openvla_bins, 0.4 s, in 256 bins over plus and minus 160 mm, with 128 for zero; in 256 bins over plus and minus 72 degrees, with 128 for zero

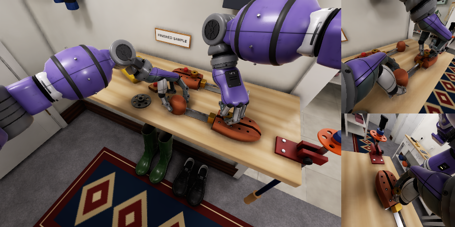R 164 3 460, 0 65 76, 27 73 -63, 17, tips 15 31 124, 23 64 125, 6 62 125, -10 43 56. L 22 -34 526, 35 88 33, -79 47 -41, 48, tips 16 -15 124, 24 -77 125, 7 -79 125, -11 -43 56. Base. Camera 404, 0 -66 -75

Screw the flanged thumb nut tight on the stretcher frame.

128 127 128 127 148 150 5 128 128 128 128 128 128 128 128 128 128 128 128 128 128 128 128 128 128 88 128 128 128 128 128 128 128 128 128 128 128 128 128 128 128
